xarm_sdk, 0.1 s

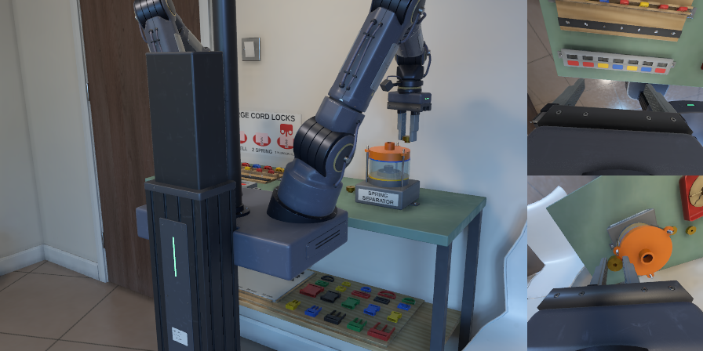R 430 -256 202, 0 0 -100, 30 96 0, 27. L 332 415 197, 0 0 -100, 0 -100 0, 110. Base. Camera -914 -741 442, 78 57 -24, 58 -81 -2
right.set_servo_cartesian([430.2, -255.5, 201.6, -179.8, 0.3, 162.8])
right.set_gripper_position(207)
left.set_servo_cartesian([331.5, 415.4, 196.8, 180.0, 0.1, 0.0])
left.set_gripper_position(850)
base.move(0.0, 0.0, 0.0)

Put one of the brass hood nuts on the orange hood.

right.set_servo_cartesian([425.6, -248.5, 191.8, -180.3, 0.1, 175.2])
right.set_gripper_position(125)
left.set_servo_cartesian([331.8, 415.1, 196.9, 180.0, 0.1, 0.0])
base.move(-0.1, -0.1, 0.0)
